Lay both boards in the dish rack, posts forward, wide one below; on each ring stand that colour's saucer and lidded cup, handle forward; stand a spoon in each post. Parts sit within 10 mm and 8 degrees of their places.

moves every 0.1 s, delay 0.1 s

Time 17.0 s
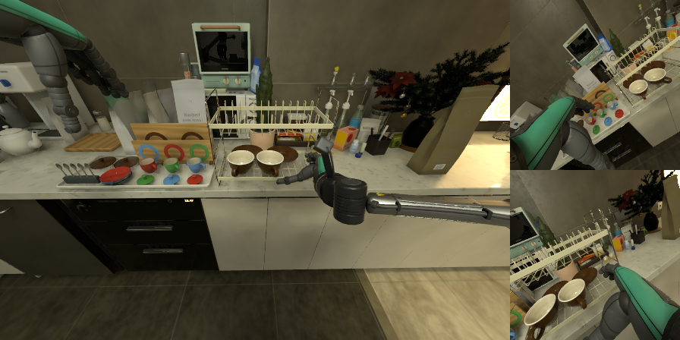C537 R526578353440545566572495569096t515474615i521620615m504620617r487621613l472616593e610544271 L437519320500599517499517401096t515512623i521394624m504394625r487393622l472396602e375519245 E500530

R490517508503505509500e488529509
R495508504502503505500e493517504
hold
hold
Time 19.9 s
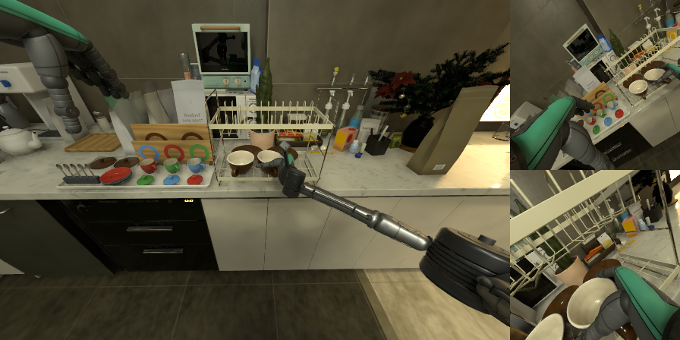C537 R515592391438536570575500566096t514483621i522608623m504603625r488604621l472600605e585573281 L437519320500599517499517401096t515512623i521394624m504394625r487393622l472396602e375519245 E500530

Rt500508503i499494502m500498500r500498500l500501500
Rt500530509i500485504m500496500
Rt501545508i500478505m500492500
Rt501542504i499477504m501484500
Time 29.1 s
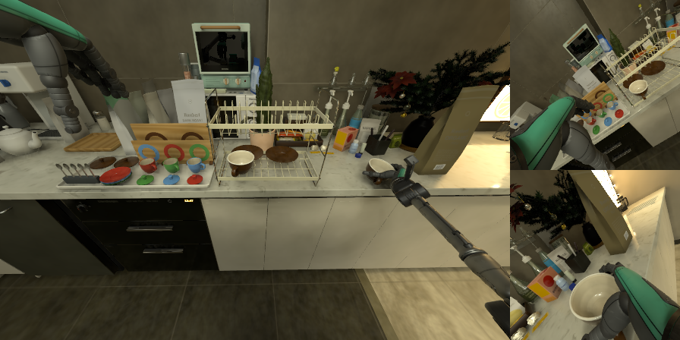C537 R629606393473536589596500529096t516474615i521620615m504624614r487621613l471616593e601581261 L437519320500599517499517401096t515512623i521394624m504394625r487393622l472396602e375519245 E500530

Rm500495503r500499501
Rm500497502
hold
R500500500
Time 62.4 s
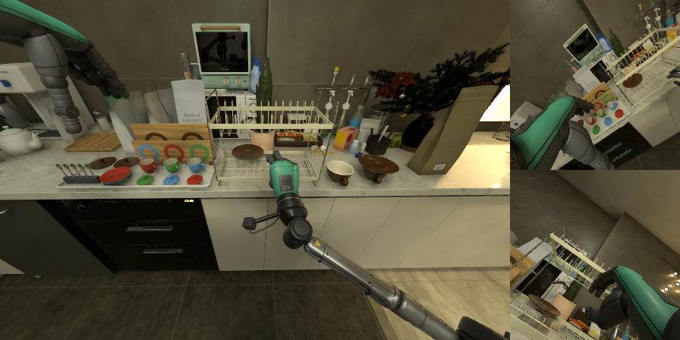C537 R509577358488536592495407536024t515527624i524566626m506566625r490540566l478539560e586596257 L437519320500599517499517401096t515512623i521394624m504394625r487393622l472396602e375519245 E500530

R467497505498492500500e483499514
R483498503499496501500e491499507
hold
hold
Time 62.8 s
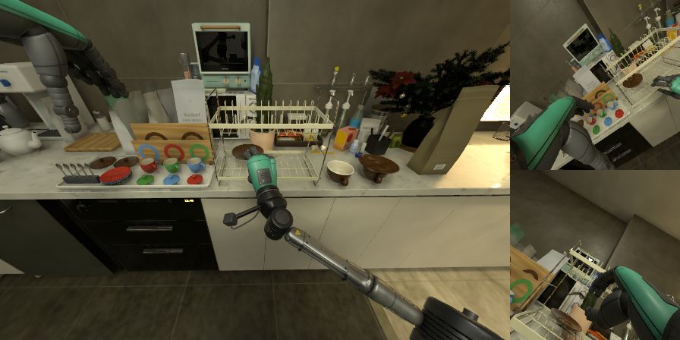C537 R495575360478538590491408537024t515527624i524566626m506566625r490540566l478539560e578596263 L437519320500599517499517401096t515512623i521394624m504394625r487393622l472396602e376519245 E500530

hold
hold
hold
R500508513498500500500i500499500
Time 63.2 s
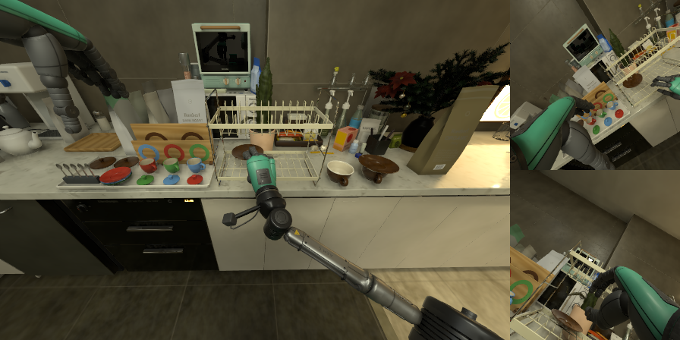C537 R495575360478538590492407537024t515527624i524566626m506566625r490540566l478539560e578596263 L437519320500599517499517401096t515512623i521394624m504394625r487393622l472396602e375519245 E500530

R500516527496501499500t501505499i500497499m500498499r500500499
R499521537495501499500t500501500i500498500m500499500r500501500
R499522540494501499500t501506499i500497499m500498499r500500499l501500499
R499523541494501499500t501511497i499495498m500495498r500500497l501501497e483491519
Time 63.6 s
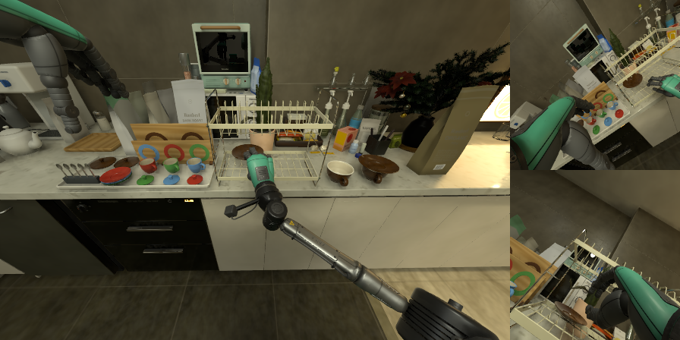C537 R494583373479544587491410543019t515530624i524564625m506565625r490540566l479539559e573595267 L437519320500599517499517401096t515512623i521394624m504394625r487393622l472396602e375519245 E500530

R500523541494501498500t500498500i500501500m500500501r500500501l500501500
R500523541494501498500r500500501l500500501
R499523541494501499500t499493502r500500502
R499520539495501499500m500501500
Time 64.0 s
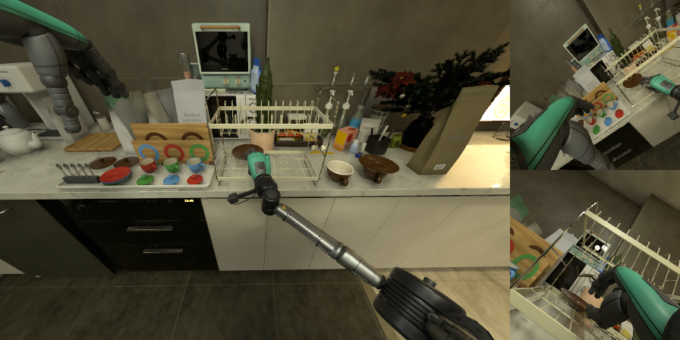C537 R494593389481551584490414550020t515529624i523564625m506565625r490540566l479539559e564591275 L437519320500599517499517401096t515512623i521394624m504394625r487393622l472396602e375519245 E500530

R499516536496501499500
R500511530
R500506524
R500503521
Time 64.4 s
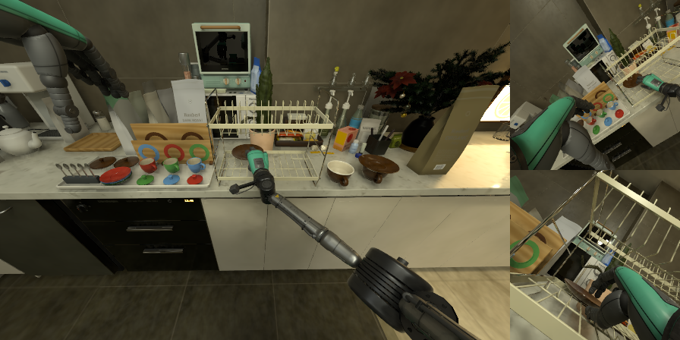C537 R494599401482555582489416554021t515529624i523565625m506565625r490540566l479539559e557587280 L437519320500599517499517401096t515512623i521394624m504394625r487393622l472396602e375519245 E500530

R500502518
R500501512
hold
hold
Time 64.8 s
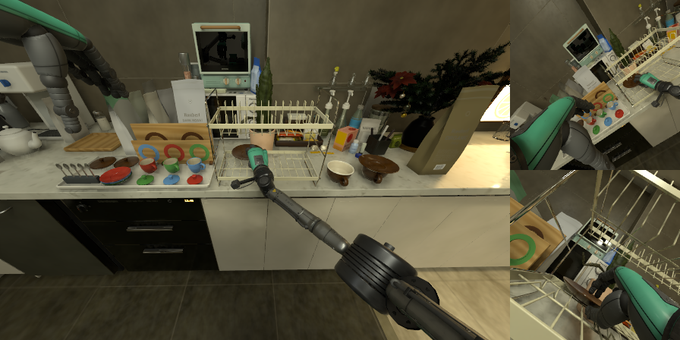C537 R494600407482555582489416554021t515529624i523565625m506565625r490540566l479539559e551582284 L437519320500599517499517401096t515512623i521394624m504394625r487393622l472396602e376519245 E500530

hold
Rt500506500i500496500m500495500
hold
Rt500503500i500496500m500495500
Rt500499500i500496500m500495500
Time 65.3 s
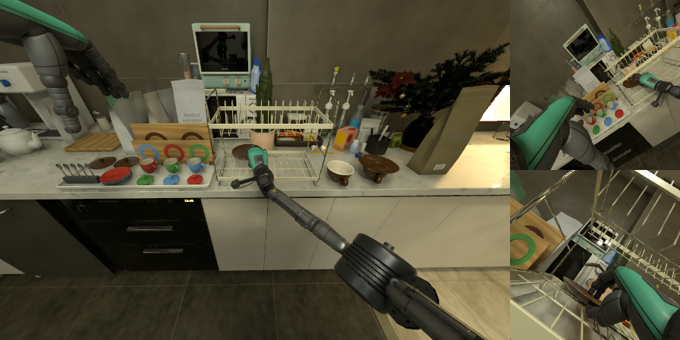C537 R494600407482555582489416554015t515532625i524562625m506561625r490540566l479539559e551581284 L437519320500599517499517401096t515512623i521394624m504394625r487393622l472396602e375519245 E500530

Ri500496500m500495500
Ri500496500m500495500
Ri500496500m500495500
Ri500495500m500495500
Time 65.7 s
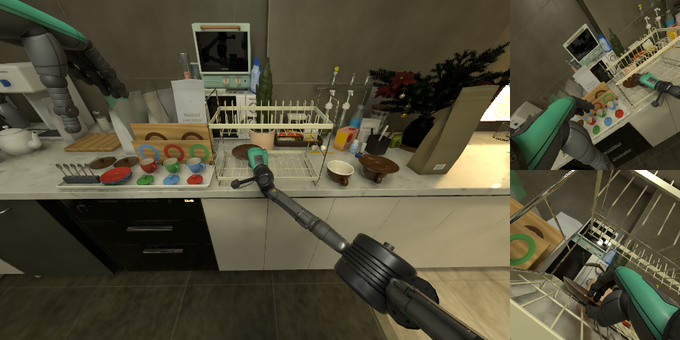C537 R494600407482555582489416554011t515530625i524557625m506555625r490540566l479539559e551581284 L437519320500599517499517401096t515512623i521394624m504394625r487393622l472396602e375519245 E500530

Ri500495500
Rt500505499i500500499m500499499
Rt501512497i499498498m500497498r500500498l500500499
Rt502519494i498495497m499494496r500500497l501500497
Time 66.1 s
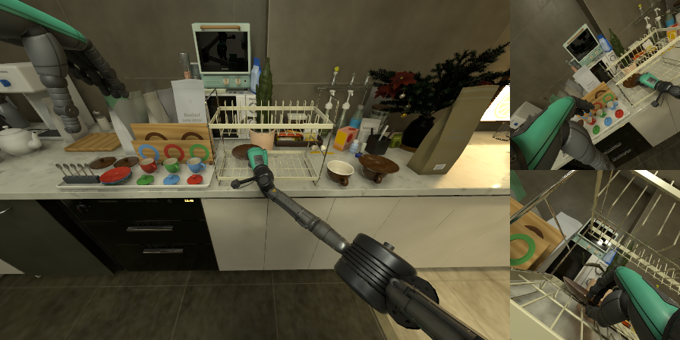C537 R494600407483555582489416554006t515531625i524552625m506551625r490540566l479539559e551581284 L437519320500599517499517401096t515512623i521394624m504394625r487393622l472396602e375519245 E500530

Rt503522492i498492497m499491495r500500497
Rt502520492m499490494r500500497l501501497
Ri499492497m499489494r500500497
Rr500500497l500500498
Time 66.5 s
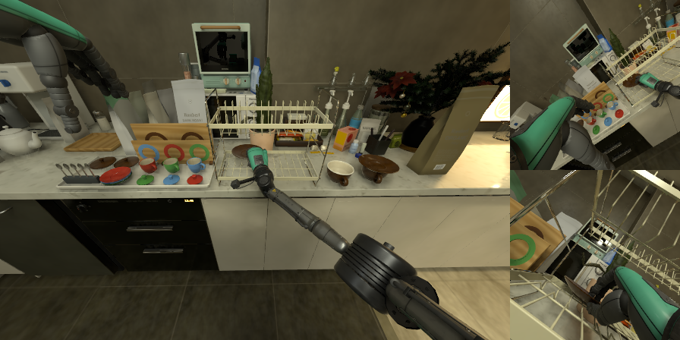C537 R494600407482555582489416554000t515536624i523551624m506551624r490540563l479539556e551581284 L437519320500599517499517401096t515512623i521394624m504394625r487393622l472396602e375519245 E500530

Rr500500497l500500498
Rt502520492l500500498
Rt502521492i498494497r500501497l500501498
hold
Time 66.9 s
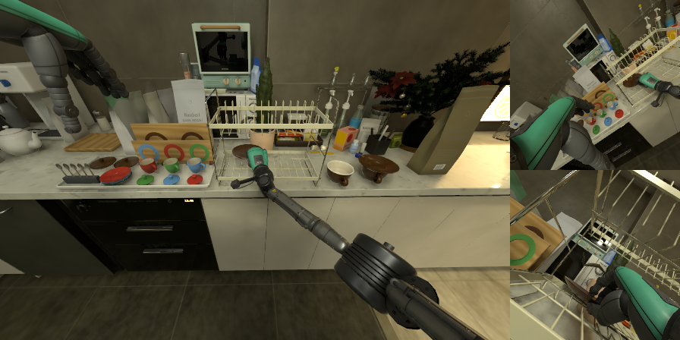C537 R494600407482555582489416554000t515535624i523550624m502550624r490540559l479540553e551581284 L437519320500599517499517401096t515512623i521394624m504394625r487393622l472396602e375519245 E500530

R501499500502500500500
R501497499504500501500r500501499l500501499
R501496499506500502500
R500495499506500502500
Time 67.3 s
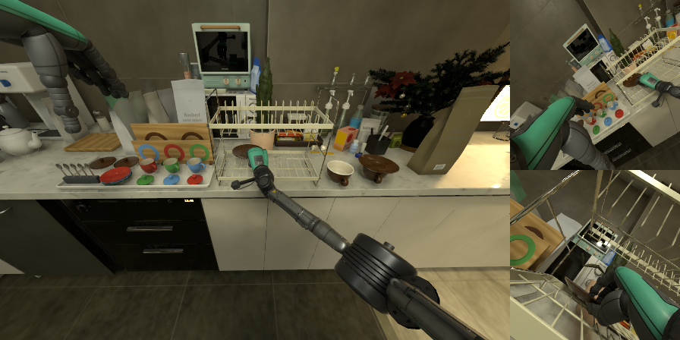C537 R494599407482553583489415551000t515535624i523550624m502550624r490541557l478541552e551581284 L437519320500599517499517401096t515512623i521394624m504394625r487393622l472396602e375519245 E500530

R500495499506501501500t501520492i498492497m503489494r499501499
R501495499506501501500
R501494498506500502500
R500493498507500502500t499519493i498491496m499491495r500501499
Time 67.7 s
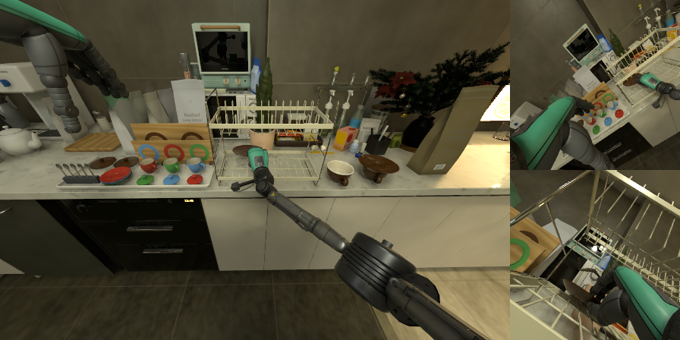C537 R495597407482545587491411544000t515536623i522551624m506550625r490542556l478542551e551581285 L437519320500599517499517401096t515512623i521394624m504394625r487393622l472396602e375519245 E500530

R500491498508500502500
R500490497510500502500
R501488497510500502500
R501489494510500502500t500518493i499490495m500489493
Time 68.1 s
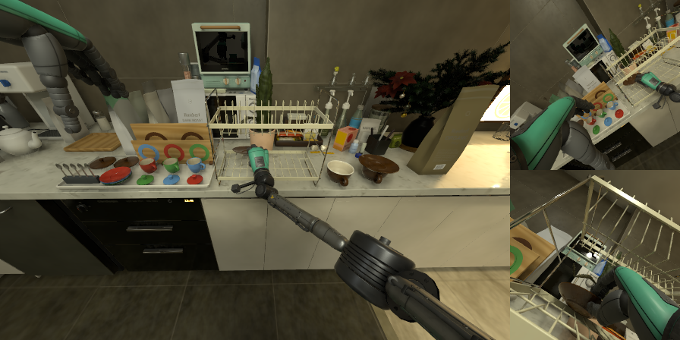C537 R495594406481535592494406534000t515537623i522552625m505551625r490543556l478542551e550580285 L437519320500599517499517401096t515512623i521394624m504394625r487393622l472396602e375519245 E500530

R500489483510500502500
R500491469509500502500t500517494i499489495m501487492
R501493455506500501500
R502494446504500501500
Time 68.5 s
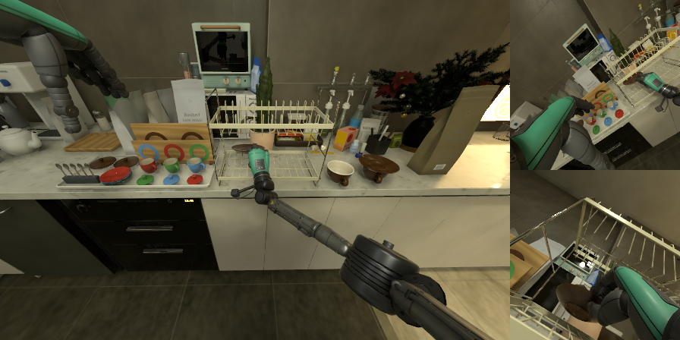C537 R495590400480522595496403522000t514537623i523552625m503551625r490543556l478542551e554583283 L437519320500599517499517401096t515512623i521394624m504394625r487393622l472396602e376519245 E500530

R502495441m500488493
R501496441503500501500
R500497441e528518470
R500497441502500500500m497489493
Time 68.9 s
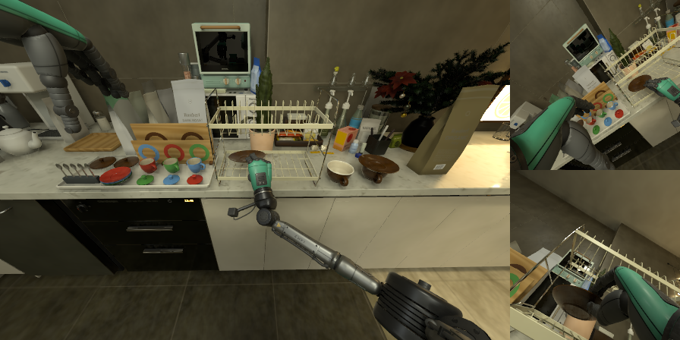C537 R495587378480519596497402519000t515536623i523551624m509551626r490543556l478542551e568594270 L437519320500599517499517401096t515512623i521394624m504394625r487393622l472396602e375519245 E500530

R500497441502500500500
R501496441503500500500
R503497442
R507497444502501500500
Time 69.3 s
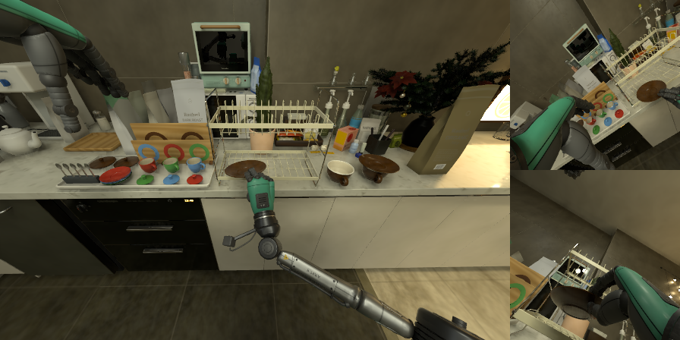C537 R495586354480516597497401516000t514536623i523551624m509552626r490543556l478542551e577600258 L437519320500599517499517401096t515512623i521394624m504394625r487393622l472396602e375519245 E500530

R523498457502505500500
R540499473502510500500t501517494m496487492
R552500489501513500500
R556501497501514500500
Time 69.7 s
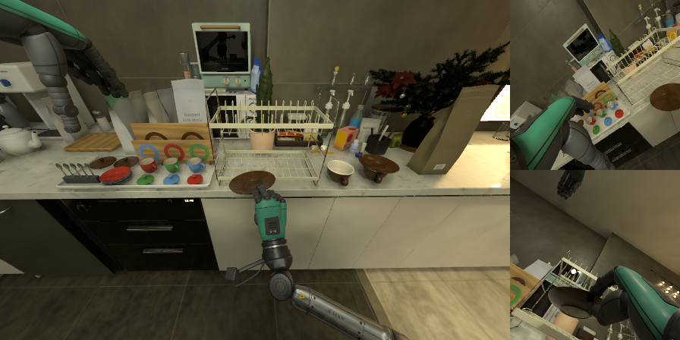C537 R504585337486515598498401515000t514536623i523551624m509552626r490543556l478542551e586601246 L437519320501599517499517401096t515512623i521394624m504394625r487393622l472396602e376519245 E500530

R558501501501514500500e525488486
R558501501501514500500t502517494m498485491e524486488
R557501501500515500500e522486488
R557501502500515500500
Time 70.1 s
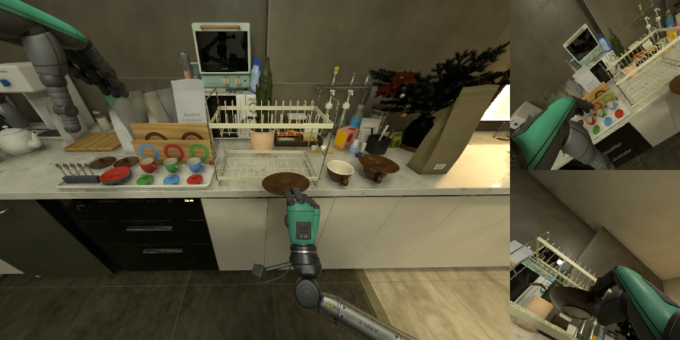C537 R526586336504514599501401514000t514536623i523551624m507552626r490543556l478542551e597596239 L437519320500599517499517401096t515512623i521394624m504394625r487393622l472396602e375519245 E500530

R558501501500515500500
R558501501501515499500
R558501502501515499500
R557501504500514500500
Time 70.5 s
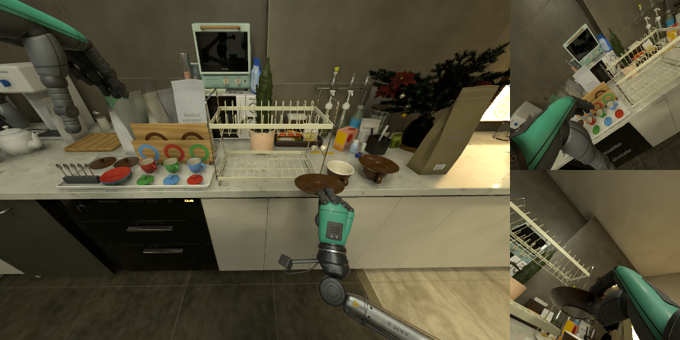C537 R550586336523514596504401514000t514536623i523551624m508552626r490543556l478542551e604591234 L437519320500599517499517401096t515512623i521394624m504394625r487393622l472396602e375519245 E500530

R554503513500513500500
R548504524501511499500t503517495
R534507539502508499500e493504519
R520509550502504499500
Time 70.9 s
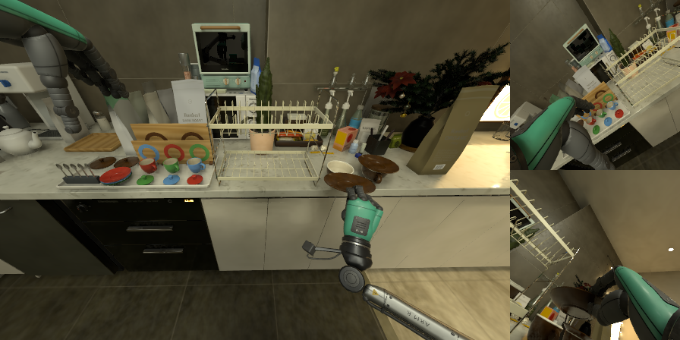C537 R571588341539514591505401513000t514536624i523551624m508552626r490543556l478542551e608587233 L437519320500599517499517401096t515512623i521394624m504394625r487393622l472396602e375519245 E500530

R511510556502501499500
R509510557502500499500
R508510556502500499500
R508510553
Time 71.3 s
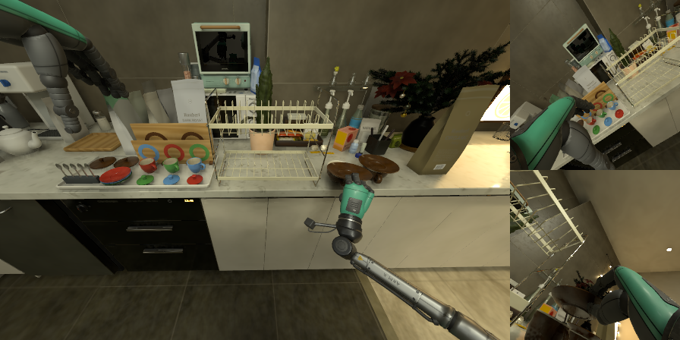C537 R578592361542511590505401510000t515536624i523551624m508551626r490543556l478542551e601591245 L437519320500599517499517401096t515512623i521394624m504394625r487393622l472396602e375519245 E500530

R506513540501500499500
R505516525
R503517513t503517493m497485490
R503514507
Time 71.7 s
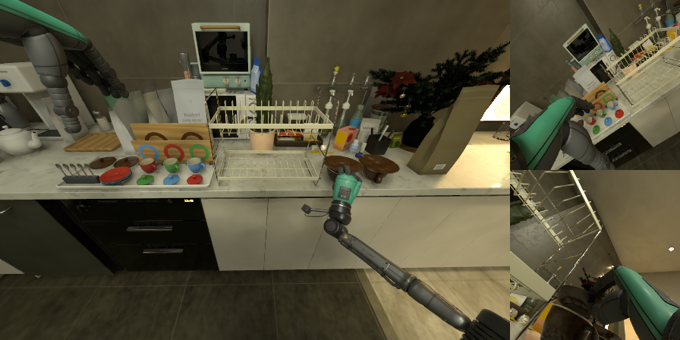C537 R581598378543509590503400508000t515536624i523551624m508551626r490543556l478542551e591593257 L437519320500599517499517401096t515512623i521394624m504394625r487393622l472396602e375519245 E500530

R501509503
hold
hold
hold
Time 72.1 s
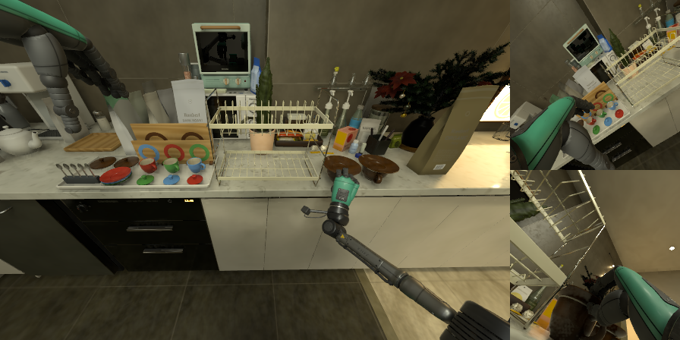C537 R582601380543509590503400508000t515536623i523551624m506551625r490543556l478542551e588593260 L437519320500599517499517401096t515512623i521394624m504394625r487393622l472396602e375519245 E500530

hold
Rt501509498i499495498m499493496
Rt499500500i500500501m500500501
Rt500499500i500501500m500501500
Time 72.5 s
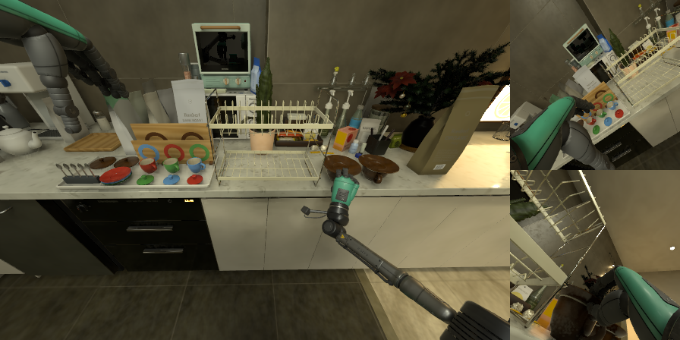C537 R582602380543509590503400508000t515536624i523551624m506551625r490543556l478542551e588593260 L437519320500599517499517401096t515512623i521394624m504394625r487393622l472396602e375519245 E500530

Rt500499499i500501499m500501499
Rt500498500i500502499m500502499
Rt500497500i500503500
Rt500492501i501511501m500513500r500499504l500499502
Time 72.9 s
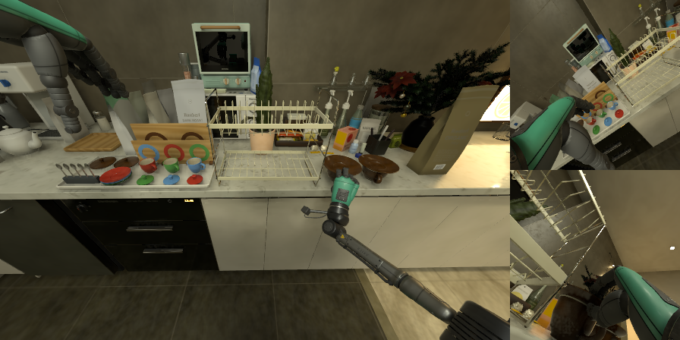C537 R582602380543509590503400508005t515534623i524553624m506553625r490543556l478542551e588593260 L437519320500599517499517401096t515512623i521394624m504394625r487393622l472396602e375519245 E500530

Rt500494500i501513500m500514499l501498505
Rt500498501i500509501m500510500r500498507l500499504
Ri499503500m500502500
Rr500501503l500500502
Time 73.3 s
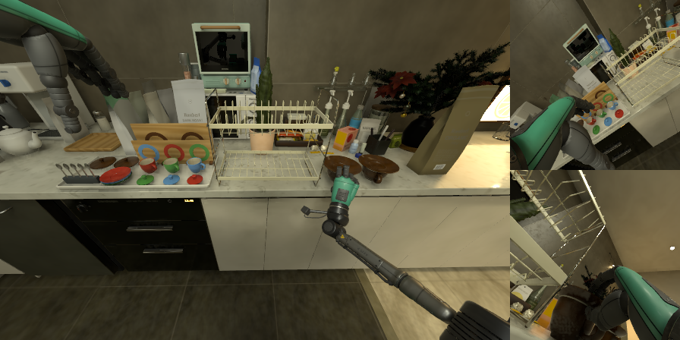C537 R582602380543509590503400508024t515527624i524566625m506567625r490541561l478540555e588593260 L437519320500599517499517401096t515512623i521394624m504394625r487393622l472396602e375519245 E500530

Ri500499500m500498500r500500502
Rr500500502
Rr500499502l500500502
hold
R499500499l501500501
R495500491l501500501
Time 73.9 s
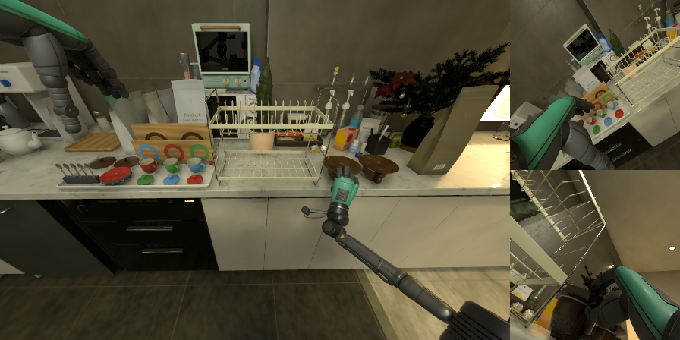C537 R582602380543509590503400508022t515528625i524565625m506565625r490540566l478540559e588593260 L437519320500599517499517401096t515512623i521394624m504394625r487393622l472396602e375519245 E500530

R491499480
R490494470499500501500l500499501
R490488463497500502500
R490482458495500502500e528495468
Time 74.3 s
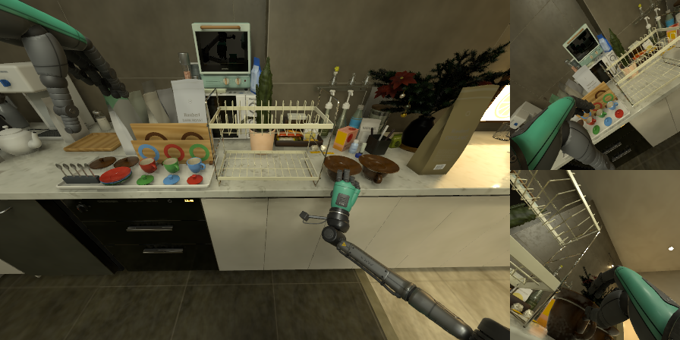C537 R579600371542510590504401509022t515528625i524565625m506565625r490540566l479539560e592594254 L437519320500599517499517401096t515512623i521394624m504394625r487393622l472396602e375519245 E500530

R490478455494500503500
R491475455494500503500
R492476457494500503500
R493480465495500502500
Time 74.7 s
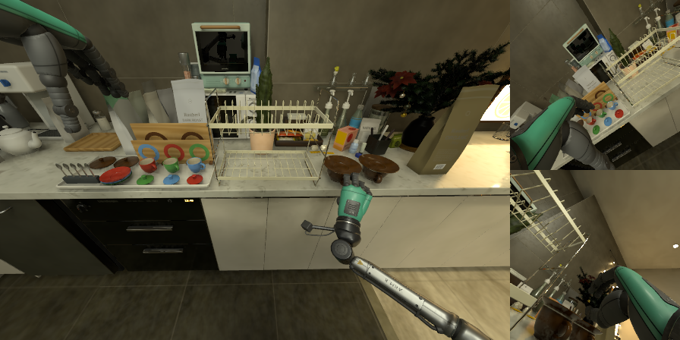C537 R575592353542520589508402518022t515528625i524565625m506565625r490540566l478539560e602591241 L437519320500599517499517401096t515512623i521394624m504394625r487393622l472396602e375519245 E500530

R495486475496500501500
R498492487
hold
hold
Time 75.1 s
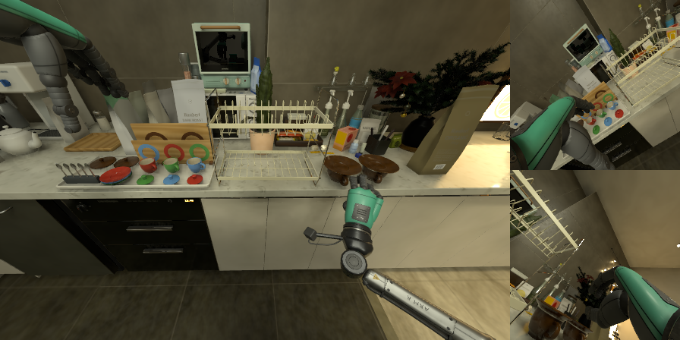C537 R573587344541525588510403523022t515528625i524565625m506565625r490540566l478539560e608587235 L437519320500599517499517401096t515512623i521394624m504394625r487393622l472396602e375519245 E500530

hold
R500500500
Rt500499500i500502501m500501501
Rt500490502i500512503m500507502r500500503l501500501
Rt500476502i499526502m500520503r499501525l502497513
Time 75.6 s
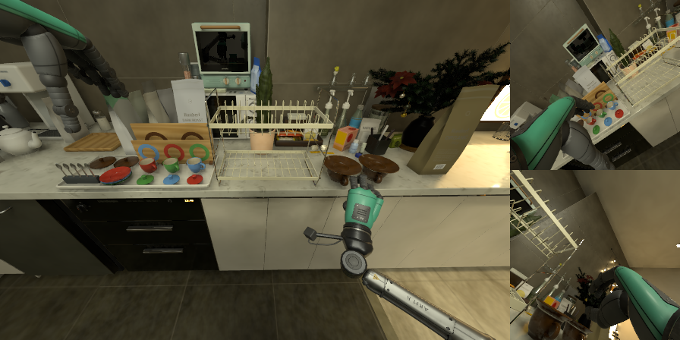C537 R573587345542524588510403522024t515528625i524567626m506566626r490540566l478539560e608587234 L437519320500599517499517401096t515512623i521394624m504394625r487393622l472396602e375519245 E500530

Rt500466499i497530499m499527502r497526550l499509537
Rt501470496i497527496m498527499r497553550l493540546
Rm498521497r498562526l492567525
Rm499513497r500536505l494550505
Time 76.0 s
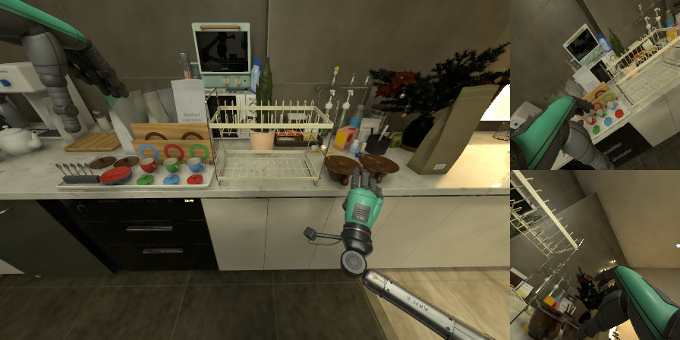C537 R573587345542524588510403522093t515492624i521602625m505597627r487578622l475563608e608587234 L437519320500599517499517401096t515512623i521394624m504394625r487393622l472396602e375519245 E500530

Rr501516498l499526493
Rr500507499l500508496
hold
hold
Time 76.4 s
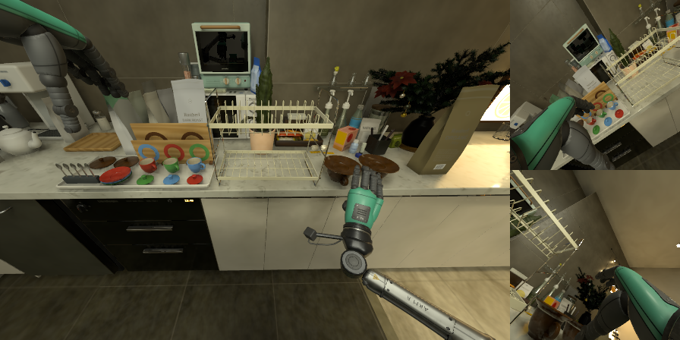C537 R573587345542524588510403522096t515488623i521606624m504606625r487605622l472603603e608587234 L437519320500599517499517401096t515512623i521394624m504394625r487393622l472396602e375519245 E500530

Rr500501500
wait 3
R496496499496499502500t500508501i500493501m500496500r500497500l500498501
R491493498491499504500t500514501i500487501m500490500r500491500l501494503
R486489498486498505500t499515501i500485501m500487500r500488500l501492504
